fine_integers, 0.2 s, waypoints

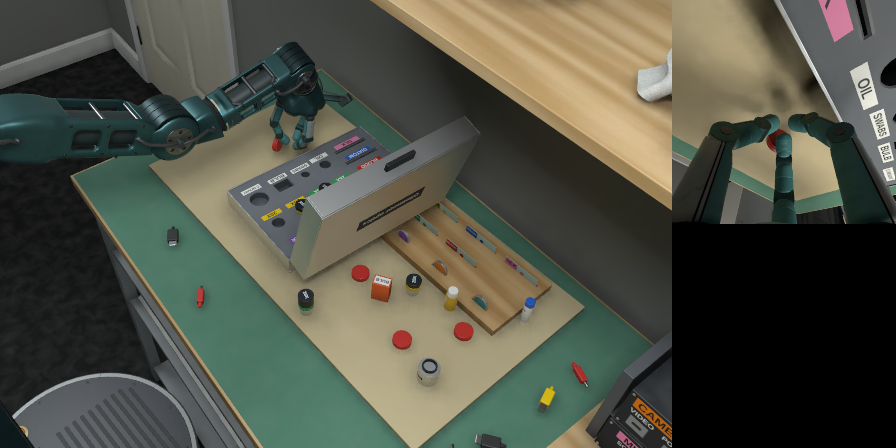R 677 -10 905, -13 11 -99, -94 -34 9, 12, tips 0 -14 153, 12 7 153, -13 7 152. Base. Camera -47 -887 1900, 47 48 -75, 73 -69 1
67680,-969,90521,-25438,18020,2692,1236,0,-1428,15255,1240,716,15275,-1286,742,15237,0,0,0

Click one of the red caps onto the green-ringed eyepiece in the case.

67588,-883,89749,-25265,18121,2696,1210,0,-1451,15266,1199,766,15277,-1287,716,15240,6,0,1
